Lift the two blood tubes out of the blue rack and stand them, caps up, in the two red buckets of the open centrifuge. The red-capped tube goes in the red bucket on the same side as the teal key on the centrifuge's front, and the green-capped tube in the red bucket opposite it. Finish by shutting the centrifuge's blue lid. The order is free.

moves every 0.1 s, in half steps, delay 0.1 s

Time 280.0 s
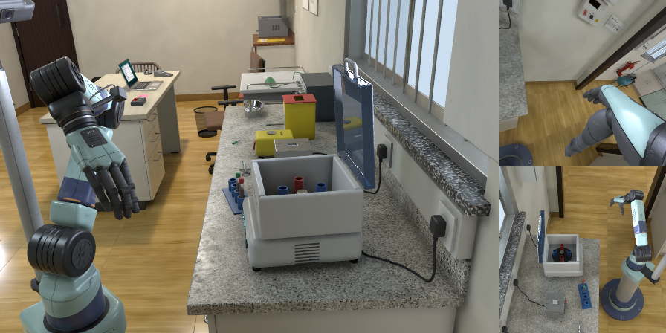C523 R434592438500600500570500429096t515488623i521606624m504606625r487607622l472604602e399575543

hold
Rm500498500
Ri498500500m500481499r500489501l500498501
Ri496500500m500456485r500458494l502476507
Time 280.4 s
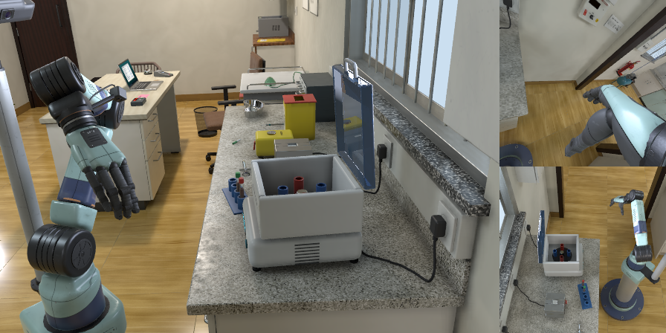C523 R434592438500600500570500429096t515488623i521606624m504605625r487606622l472604602e399575543

Ri495500500m502445462r502437467l506446496
Rm502460457r503450448l507440468
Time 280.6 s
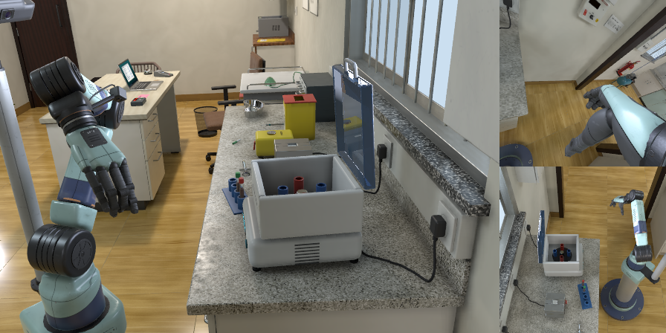C523 R434592438500600500570500429085t515488623i518605624m504571617r487576620l473588608e399575543

Ri498500500m502483470l505462455
Rl501489465
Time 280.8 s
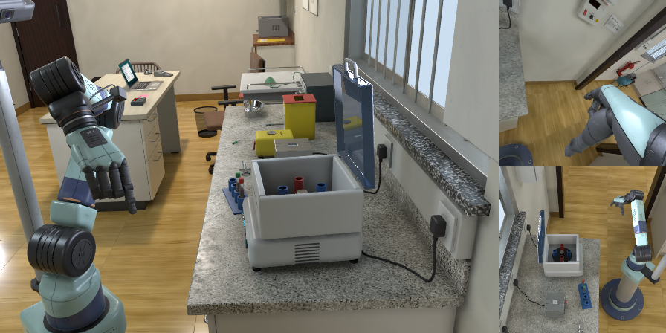C523 R434592438500600500570500429072t515488623i516604624m506545585r490540580l478541586e399575543

Rm500499494l500500486
Rt500501500i500499500m500500495r500501495l500501494
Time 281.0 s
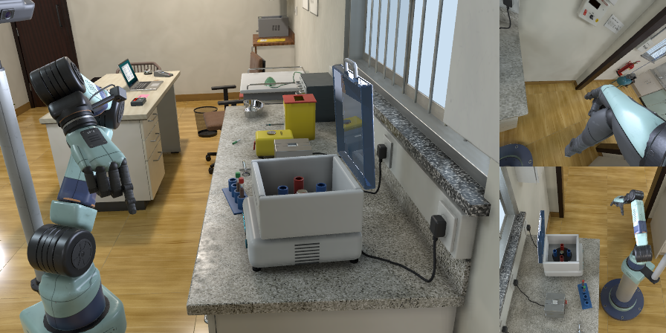C523 R434592438500600500570500429072t515488623i515605624m506543579r490539571l478538564e399575543

R505502515500498500500t500512501i500489501
R516506537500496500500t500515501i500487501
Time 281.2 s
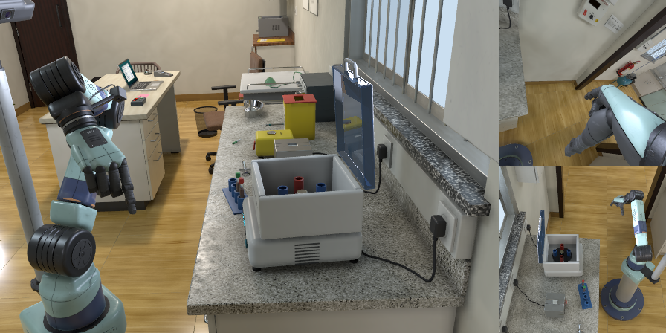C523 R434592438500600500570500429070t515489623i515604624m506543575r490540568l478538561e399575543

R528510566500492500500t500515501i500485501
R540512592500486500500t500513500i500486500e489548557
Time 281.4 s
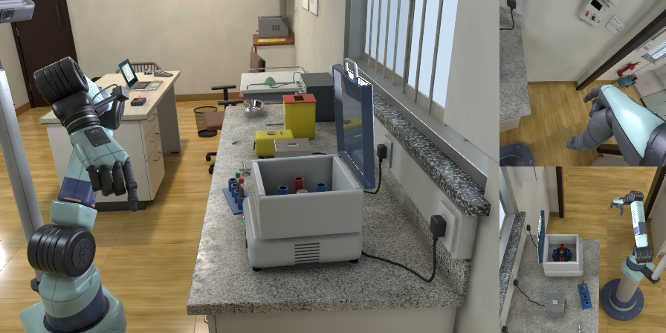C523 R435593441500600500571500430053t515501624i515593625m506544574r490540566l478539560e398577544

R547514611500482500500t500513500i500487500e483556564
R549516618500478500500t500513500i500488500e476558564
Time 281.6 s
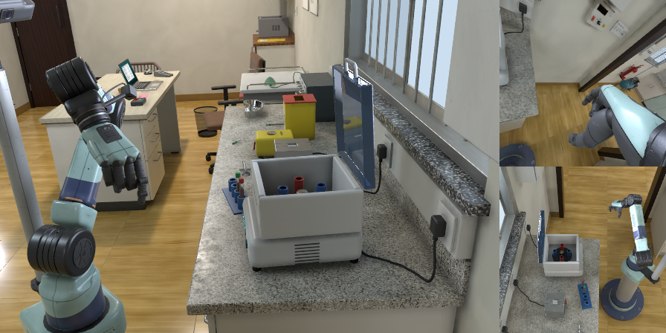C523 R439594449500600500574500433041t515508624i515584625m506544574r490540566l478539560e397580549

R550518620500476500500t500511500i500488500e468556558
R552518619500474500500t500509500i500488500e462552552
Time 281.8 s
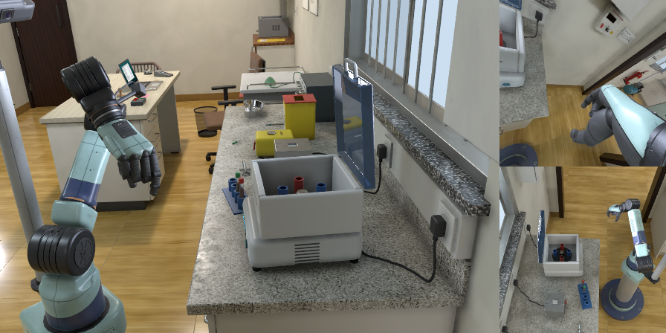C523 R443595460500600499578500438029t515516624i515577625m506544574r490540566l478539560e396585554

R553518621502474499500t500509500i500495500e459548545
R553516621502472499500t500502500i500496500e457544539
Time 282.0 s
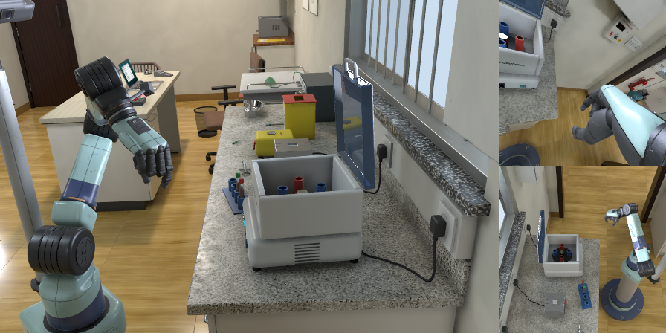C523 R447597470500600499583500444020t515522624i516569625m506543574r490540566l478539560e393590559

R551516622502470499500t500503500e457540533
R551518622500468500500t500504499i500495499e457536528
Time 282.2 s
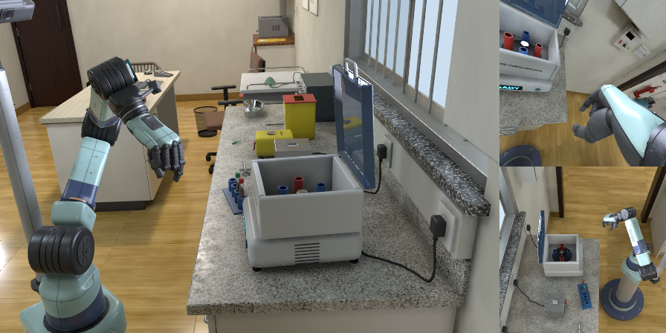C523 R452598480500600500587500451017t515524625i516568625m506543574r490540566l478539560e389594563

R550518620500468500500t501517495i502484495m500500498r500500497l501501498e458532524
R550518620502468499500t500507499i500493499m500500499r500500499l500501499e460528519
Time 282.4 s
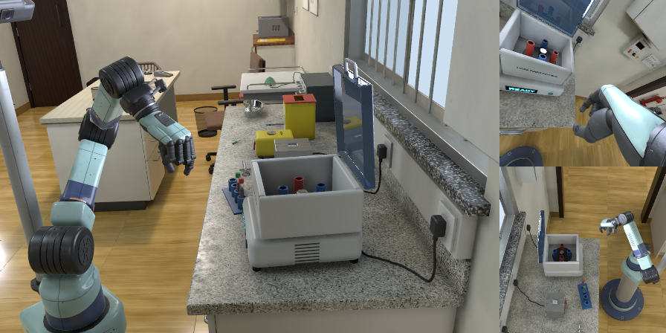C523 R456600491500600499592500460012t515527624i516565625m506543574r490540566l479539560e385597566

R550518620502470499500t501514496i501487496m500500497r500500498l500501498e465524515
R551516622502470499500t499492503i498510503m500500501r500500501l500500501e469520513
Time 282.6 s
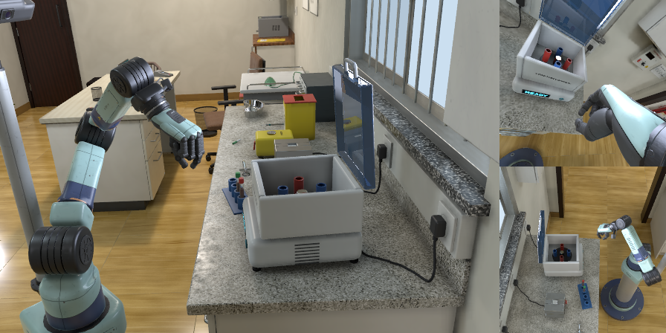C523 R461601501500600500595500468000t516535622i517557623m506543573r490540565l479539559e382600568

R551516622500470500500m500500502e474518510
R553516621502470499500e479516508
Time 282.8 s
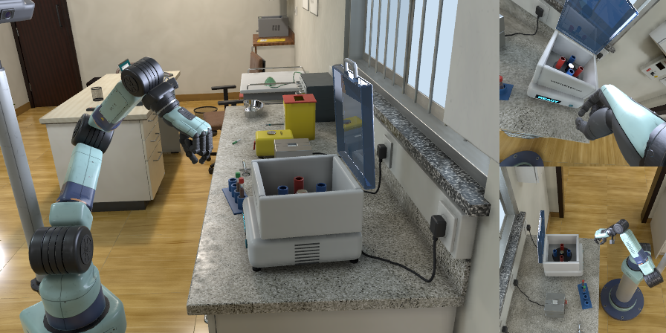C523 R465603511500600500597500477002t515534623i516559624m506543573r490540565l479539559e379602569

R552518619502472499500r500500501e486514507
R552518619502474499500i500501500e490514508
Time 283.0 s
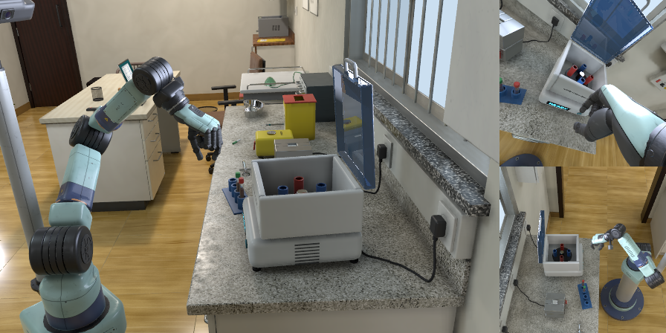C523 R469604522500600500599500486011t515528625i515566626m506543574r490540566l479539559e377604570

R550518620500474500500e494514506
R550520620500476500500e500514506
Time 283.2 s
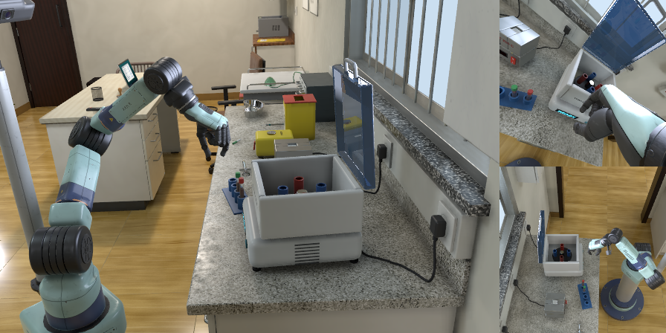C523 R474606532500600500600500493012t515527625i515566625m506543574r490540566l479539559e376605570

R549528616502480499500e503518509
R547544613502482499500e505526513
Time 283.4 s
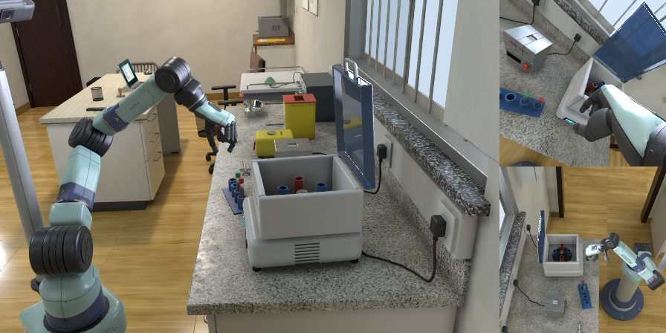C523 R478607543499600499600501501012t515527625i515566625m506543574r490540566l479539559e376606571

R541560596e502536518
R533576573e497546520
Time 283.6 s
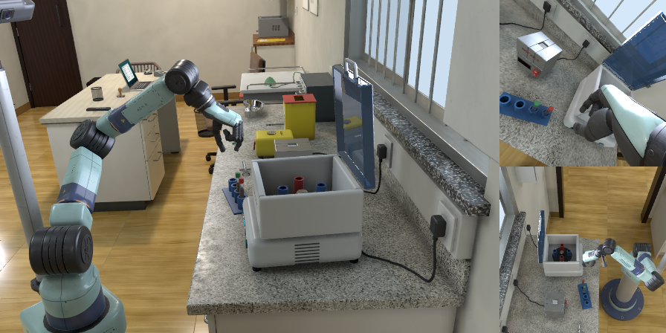C523 R482611552499600500600501506013t515527625i515566625m506543574r490540566l479539559e377608572

R521578546e492546520
R511570524e483530512
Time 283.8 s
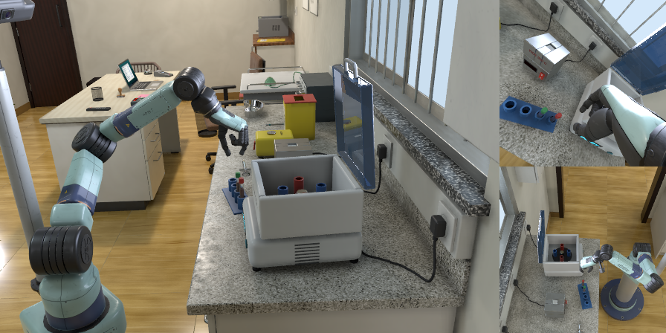C523 R485618558499600500600501507013t515527625i515566625m506543574r490540566l479539559e377611573

R504548511e481512505
R501528504
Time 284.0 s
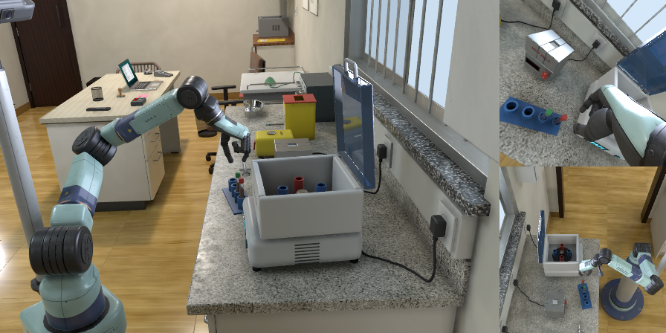C523 R486624560499600500600501507013t515527625i515566625m506543574r490540566l479539559e376615575

R500510500
hold
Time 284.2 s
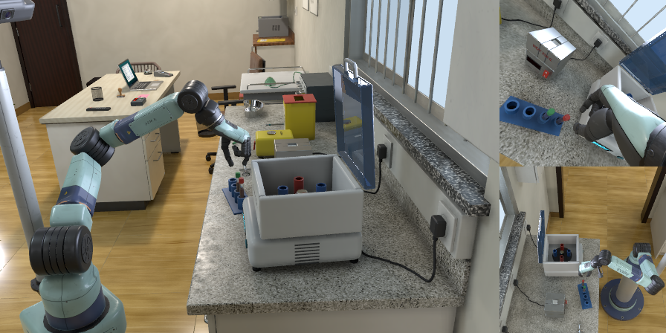C523 R486626561500600500600500507013t515527625i515566625m506543574r490540566l479539559e375615575

hold
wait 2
R504518505
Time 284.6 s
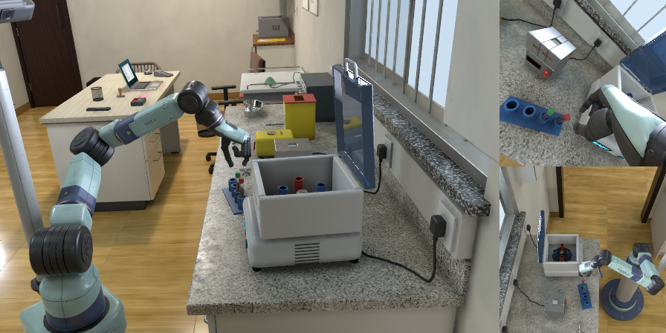C523 R486626560500600500600500507013t515527625i515566625m506543574r490540566l479539559e375615575

R508538510e487502500
R509558514500498500500e478498497
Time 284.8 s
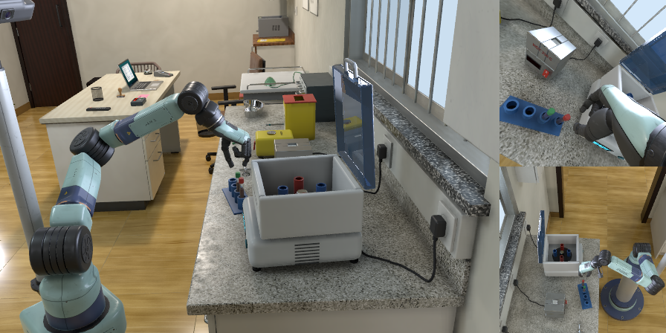C523 R486627561500600500600500507013t515527625i515566625m506543574r490540566l479539559e375615575

R507564512e478500497
R503560509e478496497
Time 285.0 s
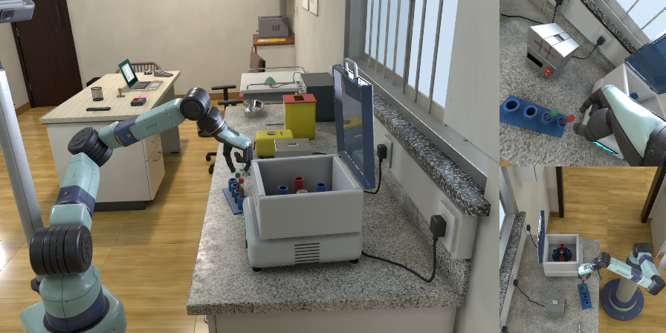C523 R487632562500600500600500508013t515527625i515566625m506543574r490540566l479539559e373615575

R502550506e478488493
R501530502e482484492
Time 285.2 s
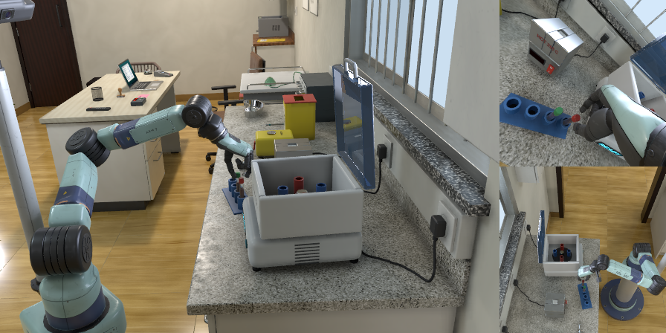C523 R487637563500600500600500508013t515527625i515566625m506543574r490540566l479539559e371615575

Re490490495
R500504500
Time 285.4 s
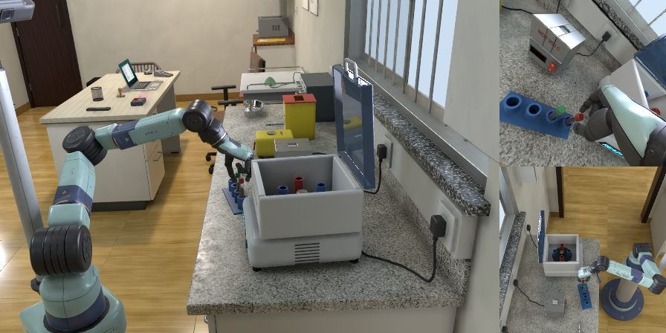C523 R487640563500600500600500508013t515527625i515566625m506543574r490540566l479539559e370613574

hold
hold
Rt500507500i500495500
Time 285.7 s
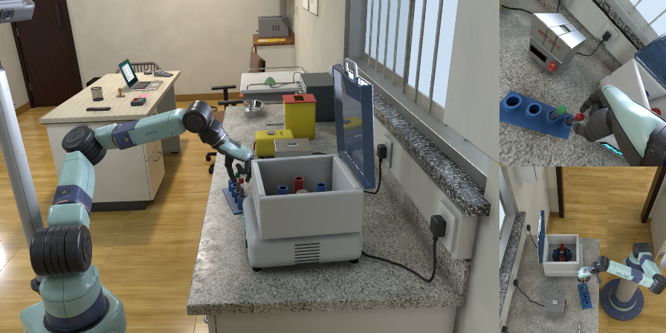C523 R487640563500600500600500508013t515527625i515566625m506543574r490540566l479539559e369613574

hold
Rt500507500i500495500
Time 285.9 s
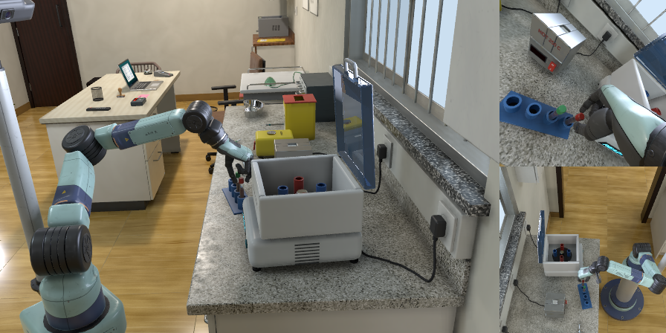C523 R487640563500600500600500508008t515531625i515564626m506543574r490540566l479539559e369613574

Rt500506500i500494500
Rt500503499i500498499
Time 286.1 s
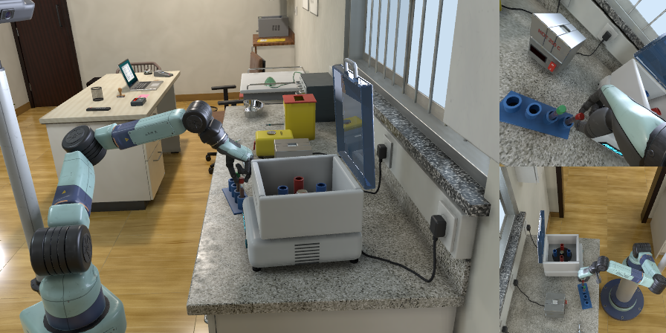C523 R487640563500600500600500508004t515534625i515562626m506543574r490540566l479539559e369613574

Rt501507498i501494498m500500499r500500499l500500499
Rt502511496i502490496m500500497r500500497l500500497
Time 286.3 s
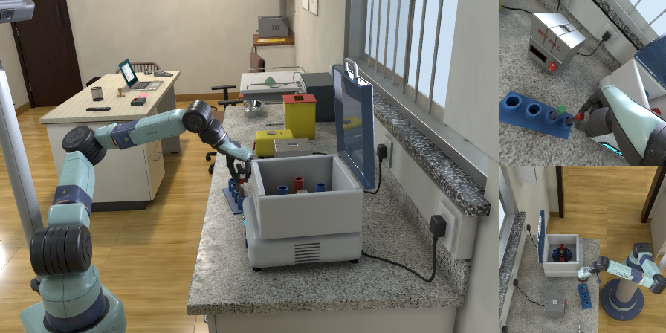C523 R487640563500600500600500508003t514534625i515561626m506543574r490540566l479539559e369613574

Rt502512496i502489496l501500497
R500486500t502512496i502488496m500500497r500500497
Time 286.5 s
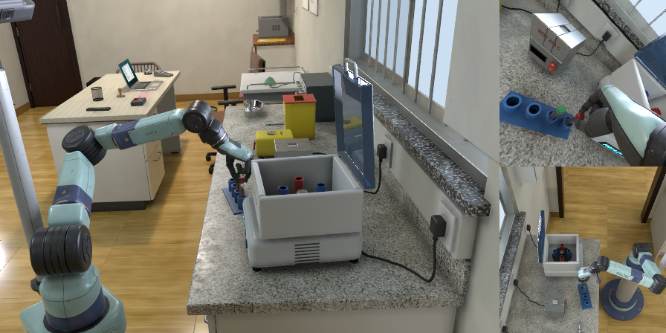C523 R487640563500600500600500508002t515535625i516560625m506544573r490540564l479539558e369613574

R500462500m500500497r500500497l501501498
R500428500m500500497r500500497l500500498
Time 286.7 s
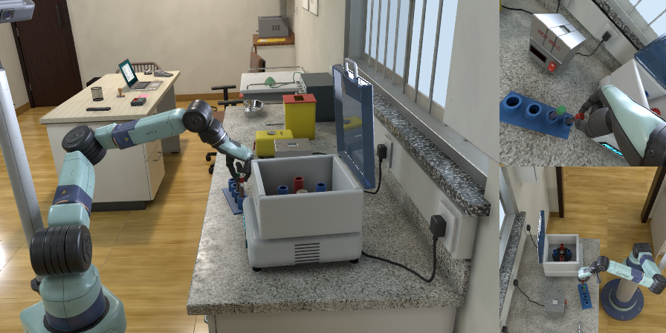C523 R487639563500600500600500508002t515535624i516560625m506544571r490540563l479539556e369613574

R500398500m500500497r500500497l500500498e517460483
R500376500m500500497r500500497l500500498e524454478
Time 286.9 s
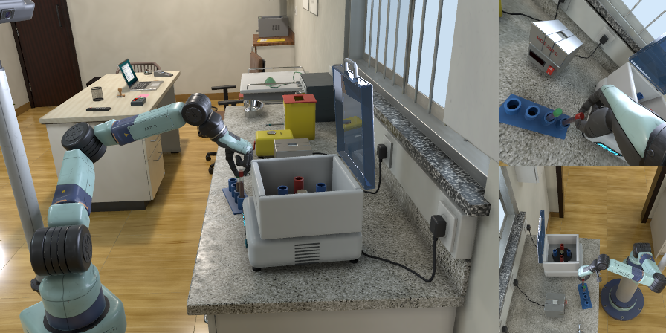C523 R487633563500600500600500508002t515535624i516560625m506544569r490540561l479540555e370610573

R500368500e529450475
R502364495m500500497r500501498l500501498e534444471
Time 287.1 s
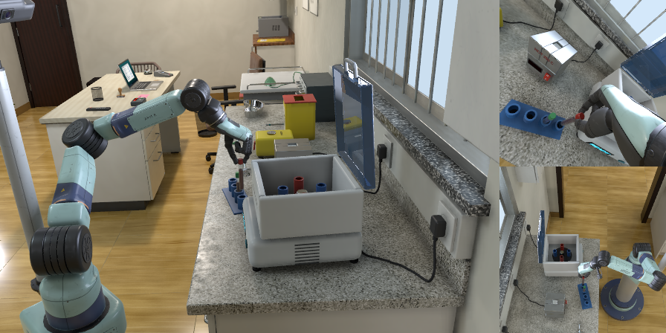C523 R487622563500600500600500508002t515535624i516560625m506544567r491540559l479540554e372607571

R509366488
R516370475m500500497r499501498l500501498
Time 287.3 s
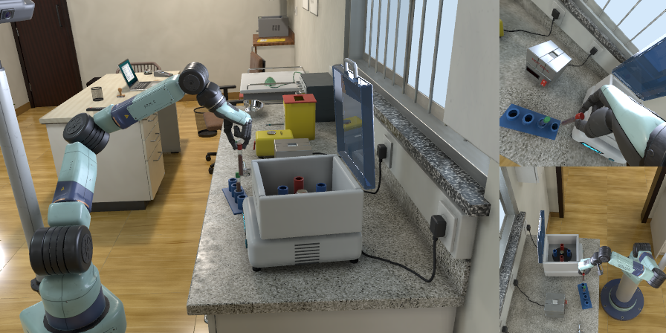C523 R488610563500600500600500508002t515535624i516560625m506544566r491541558l479540553e374602569

R529380456499500498500
R544400435e568442452
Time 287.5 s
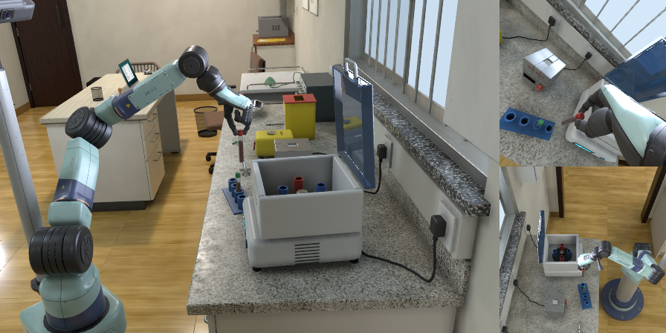C523 R489599560500600500600500508002t515535624i516560625m506544564r490541557l478541551e378597565

R557424416m500501499r500502499l500501500e575450454
R568452401e578458452
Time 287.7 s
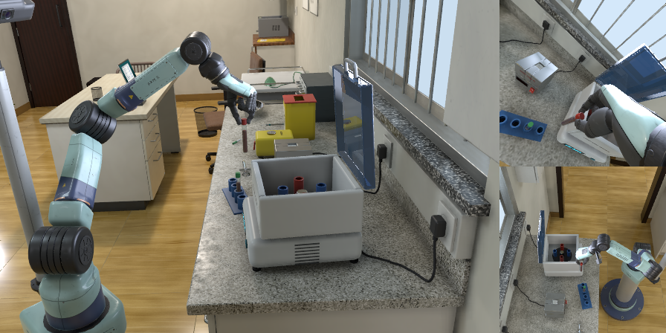C523 R493591555501600500600499508002t515535624i516560625m506544563r490541556l478541551e384591561

R572476393502500499500e575464454
R575496390e573472456
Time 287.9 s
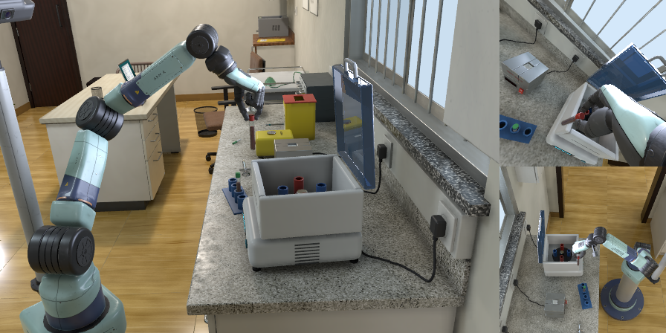C523 R499587546500600500600500508002t515535624i516560625m506545563r490543556l478542551e391587557

R576508387e572478457
R576514387e573482454
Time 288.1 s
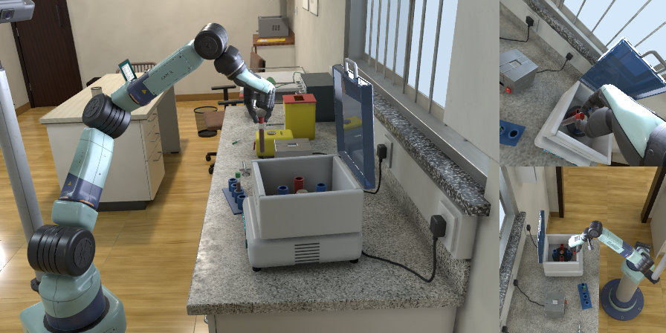C523 R505586537500600500600499508002t515535624i516560625m506545563r490543556l478542551e397584553

R576516387499500498500e576486451
R576514387e577488449
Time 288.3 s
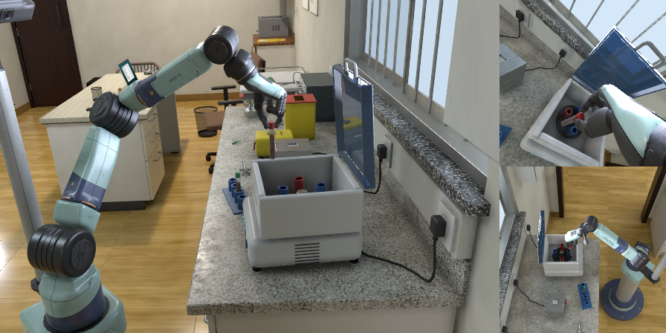C523 R512588527501600500600499508002t515535624i516560625m506545563r490543556l478542551e404583549

R576516387e580492445
R571520396e576498447
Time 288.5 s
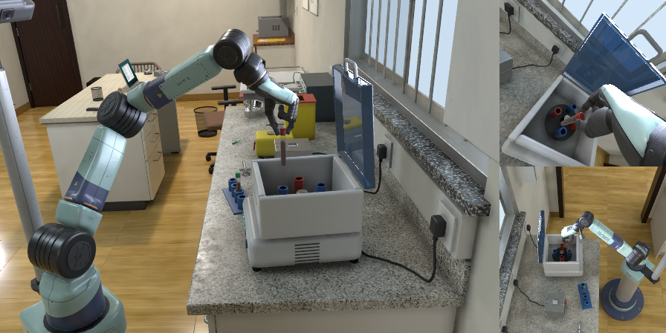C523 R518589517501600500600499508002t515535624i516560625m506545563r490543556l478542551e410582545

R562528407
R546536432
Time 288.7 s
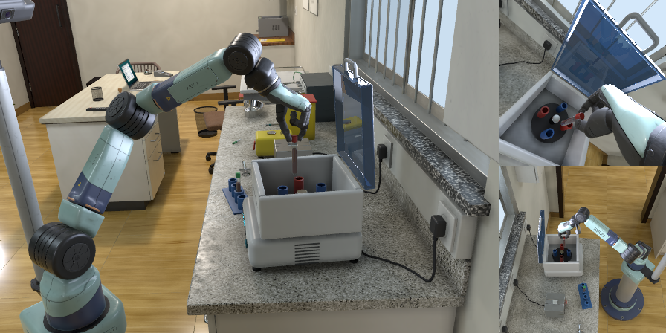C523 R525591508501600500600499508002t515535624i516560625m506545563r490543556l478542551e417581540

R527542458
R513538483
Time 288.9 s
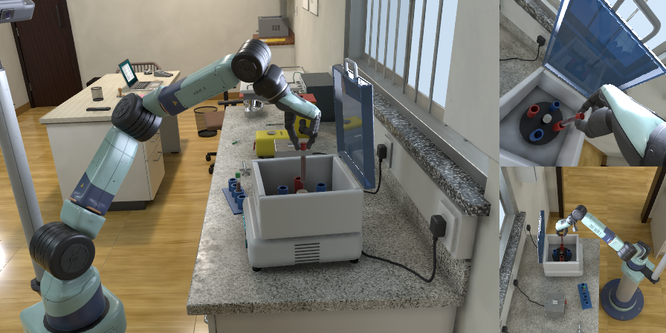C523 R528594502501600500600499508002t515535624i516560625m506545563r490543556l478542551e422582536

hold
R502510499499500498500
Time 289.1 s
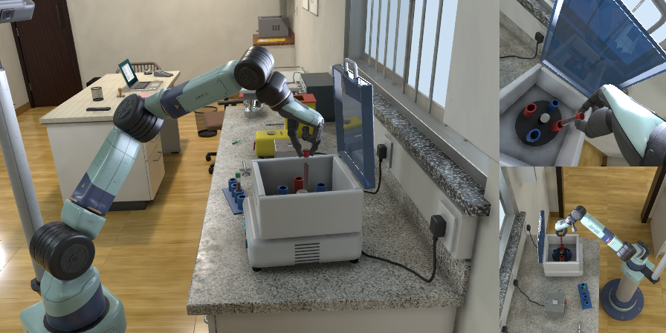C523 R529597501501600500600499508002t515535624i516560625m506545563r490543556l478542551e423582536

R500502500
hold
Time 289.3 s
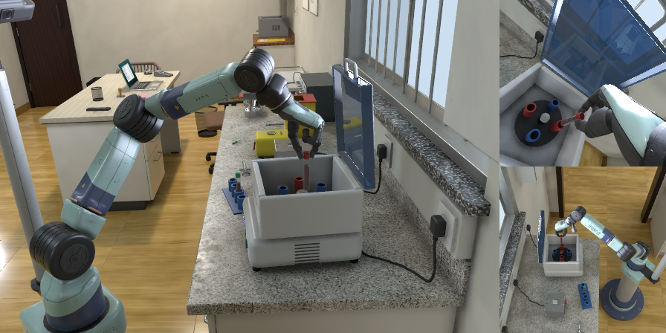C523 R530598501502600500600498508002t515535624i516560625m506545563r490543556l478542551e423582537

hold
hold
hold
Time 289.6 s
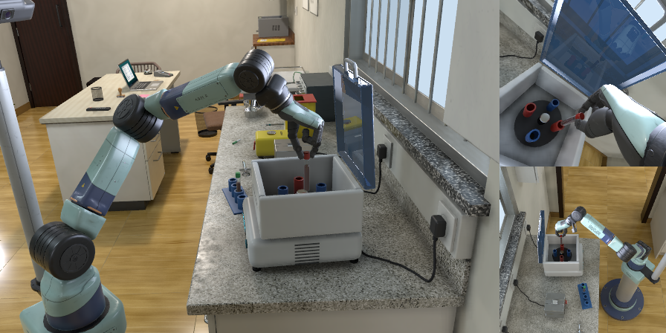C523 R529598501502600500600498508002t515535624i516560625m506545563r490543556l478542551e423582537

R498504501
R496508501
R496510501
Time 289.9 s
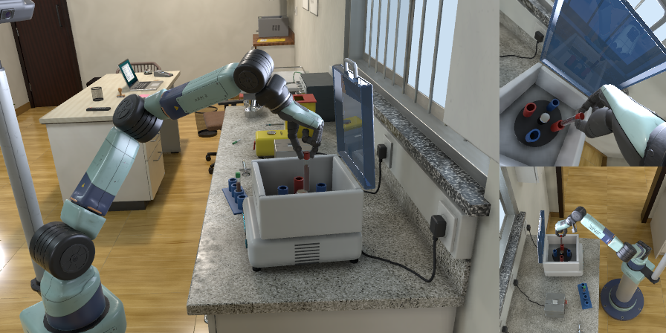C523 R529598501502600500600498508002t515535624i516560625m506545563r490543556l478542551e423582537

R497510499
R499514498
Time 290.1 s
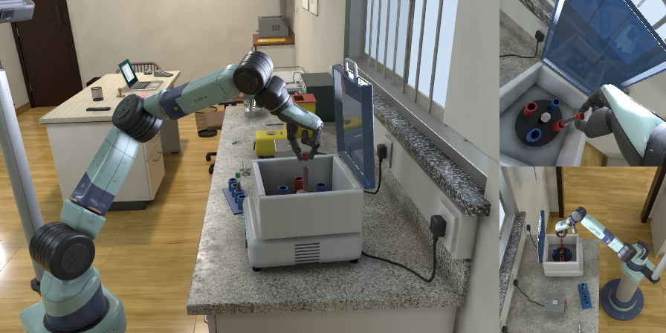C523 R529599501502600500600498508002t515535624i516560625m506545563r490543556l478542551e422583538

R500522500
R501532502501500502500
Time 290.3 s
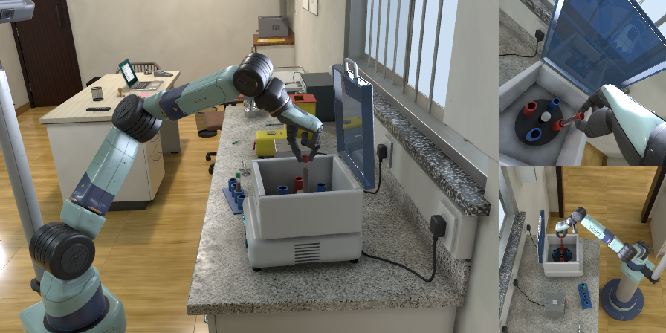C523 R529600501502600500600498508002t515535624i516560625m506545563r490543556l478542551e422583538

R501542502
R502550499
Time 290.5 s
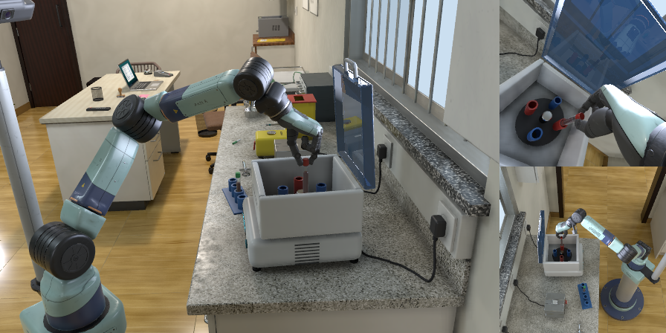C523 R529603501501600500600499508002t515535624i516560625m506545563r490543556l478542551e422583539

R502554499501500502500
R502550499e504516516
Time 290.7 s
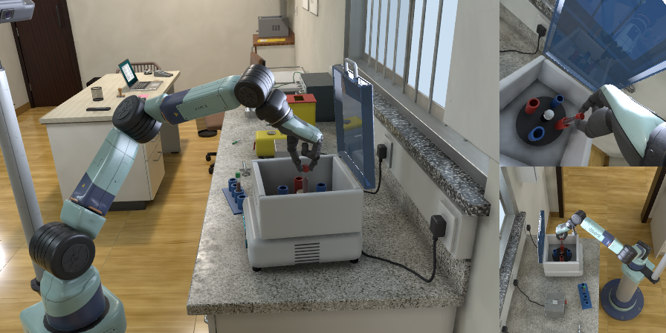C523 R529608501501600500600499508002t515535624i516560625m506545563r490543556l478542551e422584540

R500544500
R500532500
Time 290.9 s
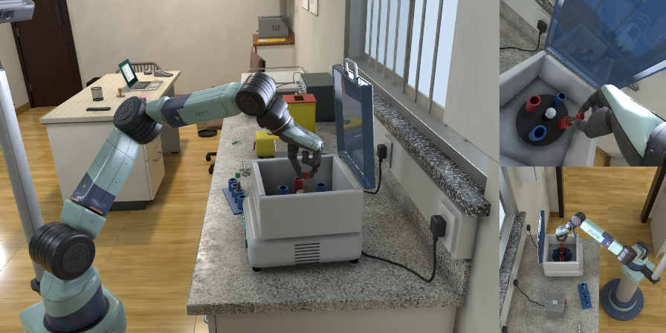C523 R529612501500600501600500508002t515535624i516560625m506545563r490543556l478542551e422585541

R500522500
R501514502
